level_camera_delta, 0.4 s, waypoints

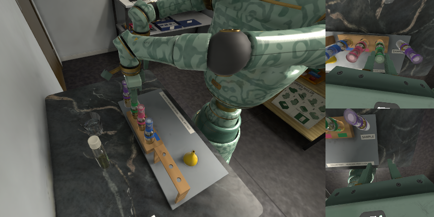R -70 420 660, 0 100 0, -63 0 78, 43. L -90 448 467, 0 100 0, -32 0 95, 26. Base. Camera 607, 4 74 67, 100 -6 0

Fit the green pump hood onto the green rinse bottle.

R500500500500500500500 L500512500500500500490 B500500500
